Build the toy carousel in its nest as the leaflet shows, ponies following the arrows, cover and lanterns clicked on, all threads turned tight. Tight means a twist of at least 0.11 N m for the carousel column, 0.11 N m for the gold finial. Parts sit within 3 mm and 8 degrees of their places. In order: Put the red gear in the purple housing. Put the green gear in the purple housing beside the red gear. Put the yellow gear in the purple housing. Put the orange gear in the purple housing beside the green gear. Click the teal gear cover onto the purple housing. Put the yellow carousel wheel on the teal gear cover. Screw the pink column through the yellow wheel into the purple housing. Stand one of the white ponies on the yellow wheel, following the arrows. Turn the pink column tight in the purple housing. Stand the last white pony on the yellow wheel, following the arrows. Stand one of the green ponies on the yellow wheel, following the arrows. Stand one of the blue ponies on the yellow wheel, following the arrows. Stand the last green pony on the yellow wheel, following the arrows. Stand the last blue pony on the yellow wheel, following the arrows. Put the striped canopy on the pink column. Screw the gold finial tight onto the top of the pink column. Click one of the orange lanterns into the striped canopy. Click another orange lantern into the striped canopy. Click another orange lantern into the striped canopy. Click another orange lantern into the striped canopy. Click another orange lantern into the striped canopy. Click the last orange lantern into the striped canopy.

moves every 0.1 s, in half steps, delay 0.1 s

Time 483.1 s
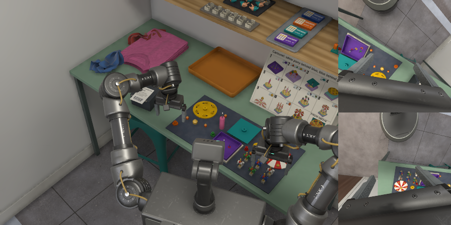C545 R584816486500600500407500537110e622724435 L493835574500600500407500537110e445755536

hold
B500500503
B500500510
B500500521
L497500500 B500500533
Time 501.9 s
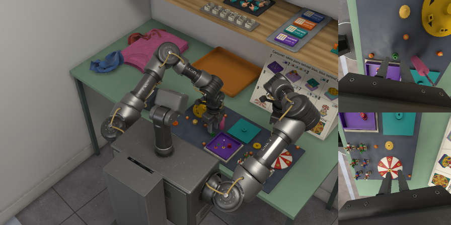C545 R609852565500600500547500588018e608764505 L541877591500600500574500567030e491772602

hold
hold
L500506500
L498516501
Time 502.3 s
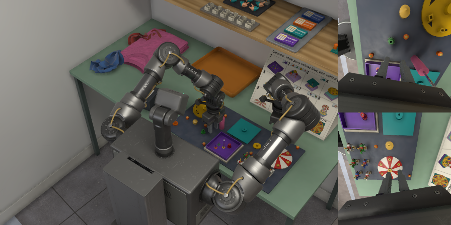C545 R609852565500600500547500588018e608763505 L542877591500600500574500567030e491772602

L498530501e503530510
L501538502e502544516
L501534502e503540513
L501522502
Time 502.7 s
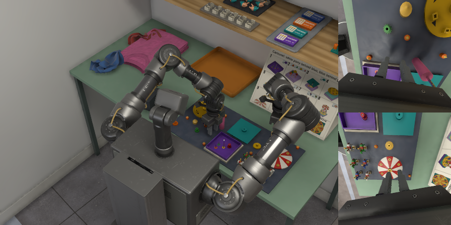C545 R609852565500600500547500588018e608764505 L541882591500600500574500567030e492777604

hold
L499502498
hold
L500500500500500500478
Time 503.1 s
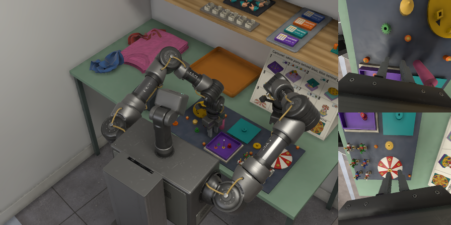C545 R609852565500600500547500588018e608764505 L542885591500600500574500567030e492780605

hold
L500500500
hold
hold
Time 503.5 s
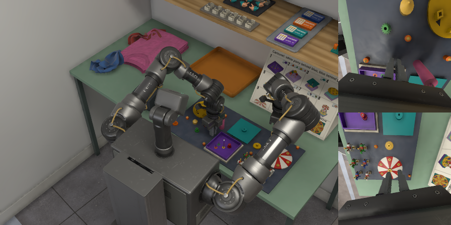C545 R609852565500600500547500588018e608764505 L542885592500600500574500567006e492780605

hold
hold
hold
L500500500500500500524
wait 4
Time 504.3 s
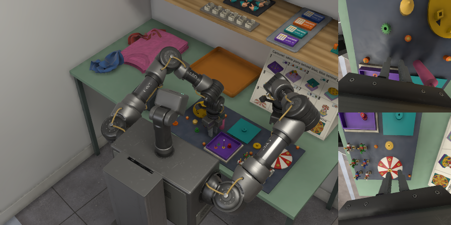C545 R609852565500600500547500588018e608764505 L542885592500600500574500567029e492780605

hold
L499494498
L500488500
L500476500
L500466500
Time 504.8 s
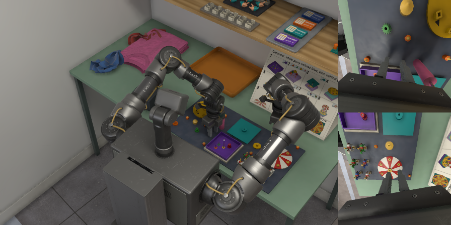C545 R609852565500600500547500588018e608764505 L542884591500600500574500567030e492779604

L499462498
L499470498
L500482500
hold
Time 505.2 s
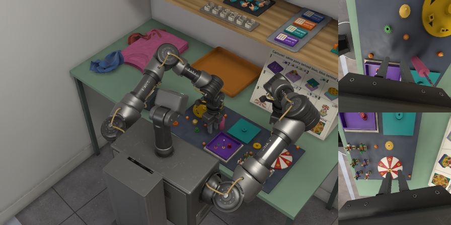C545 R609852565500600500547500588018e608764505 L542877591500600500574500567030e490775604

hold
hold
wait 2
L488500504500502500500
L475500510500506500500
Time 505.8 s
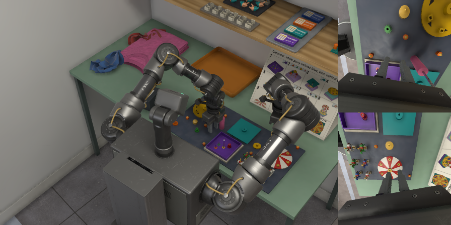C545 R609852565500600500547500588018e608764505 L542877591500600500574500567030e490775604

L452500520500512500500
L433500525500516500500
L427500530500518500500e438488528
L431498526500518500500e438494528
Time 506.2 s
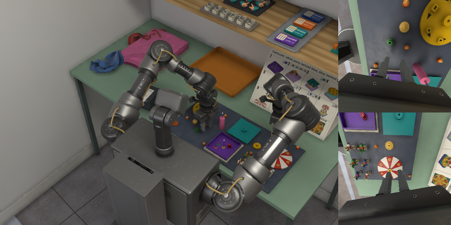C545 R609852565500600500547500588018e608764505 L532877595500600500579500561030e483774608

L451498518500514500500e450504524
L469500509500510500500e466514519
L485502507
hold
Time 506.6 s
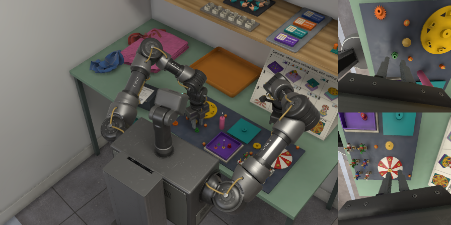C545 R608852565500600500547500588018e608764505 L523877599500600500585500553030e473774612

hold
hold
hold
L500506500
L500516500
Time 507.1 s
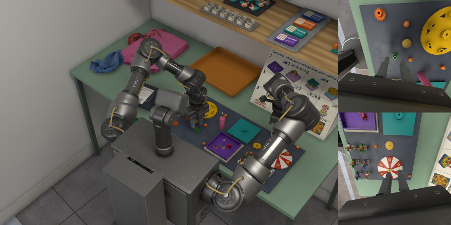C545 R609852565500600500547500588018e608763505 L523877599500600500585500553030e472774613

L500530500
L500538503
L500534503
L500522500
